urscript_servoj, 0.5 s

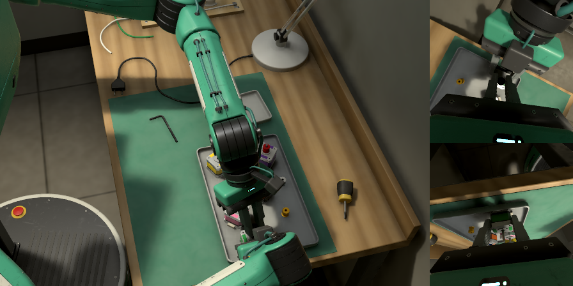R joints 57 35 -60 76 -84 84 103, 642 -165 38, -19 54 -82, -94 -33 0, 42. L joints 77 6 -87 80 68 -65 19, 638 -151 89, 24 -35 -91, -83 -56 0, 16. Torso joints 622. Base. Camera 568 -699 1087, -1 60 -80, 100 4 1
servoj([1.0016, 0.6148, -1.0523, 1.3343, -1.4631, 1.4577, 1.8029]) # right
rq_move(157) # right
servoj([1.3399, 0.1070, -1.5169, 1.3948, 1.1947, -1.1393, 0.3364]) # left
rq_move(219) # left
set_torso([0.622])
set_base([0.000, 0.000, 0.0000])

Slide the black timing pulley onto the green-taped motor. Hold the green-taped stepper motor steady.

servoj([1.0015, 0.6155, -1.0511, 1.3344, -1.4611, 1.4584, 1.8023]) # right
rq_move(171) # right
servoj([1.3306, 0.1064, -1.5210, 1.3900, 1.1874, -1.1312, 0.3339]) # left
rq_move(232) # left
set_base([0.000, 0.000, -0.0001])
